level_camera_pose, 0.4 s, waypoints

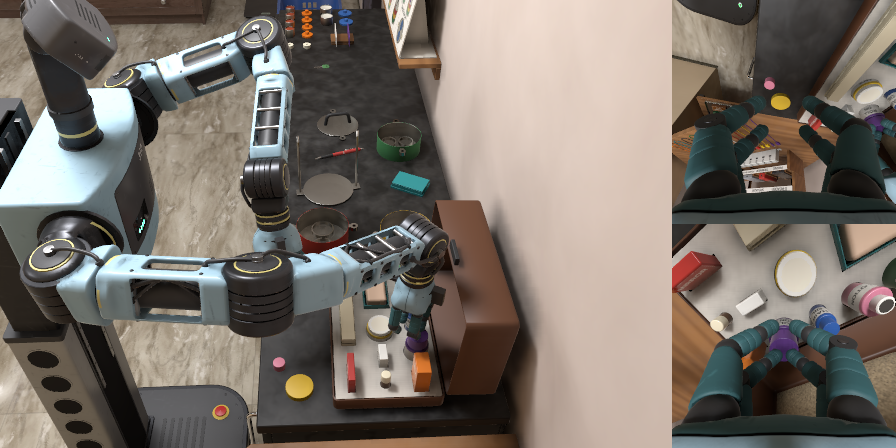R 138 915 721, 0 100 0, 45 0 89, 9, tips 19 -12 132, 19 13 131, -19 10 130, -19 -9 130. L -93 863 760, 11 94 -32, 95 0 30, 37, tips 19 27 131, 19 -26 131, -19 -26 131, -19 26 131. Base. Camera 1013, 0 68 74, 100 0 0
R535729430500600500545500589009t500500500i500500500m500500500r500500500 L477716440511594468595500530037t500500500i500500500m500500500r500500500 B500500500

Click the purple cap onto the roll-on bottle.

R525724428500600501545500589058t500475500i500525500m500529501r500471501 L479716452510594468595500530038i500499500
